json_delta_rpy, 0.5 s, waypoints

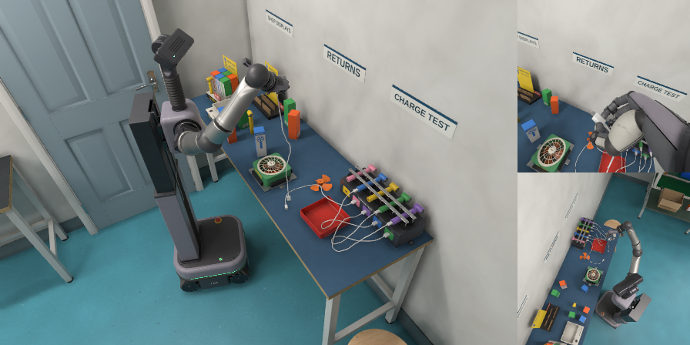R 437 -262 598, -14 53 -84, 97 26 0, 3, tips 15 28 90, 15 49 92, 5 38 53, -8 37 47. Base. Camera 285 -1363 1260, 4 73 -69, 99 -13 -9

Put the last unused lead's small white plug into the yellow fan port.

{"arm": {"position": {"x": -0.2, "y": 0.4, "z": 0.2}, "grip": 0.01, "thumb": {"thumb_x": 0.8, "thumb_y": 4.9, "thumb_z": -2.0}, "index": {"index_x": 0.8, "index_y": -5.0, "index_z": -2.3}, "middle": {"middle_x": 0.0, "middle_y": -0.7, "middle_z": 0.6}, "ring": {"ring_x": 0.0, "ring_y": -0.7, "ring_z": 0.6}}, "base": {"forward": 57.7, "left": -144.7, "turn_left": -0.3}}
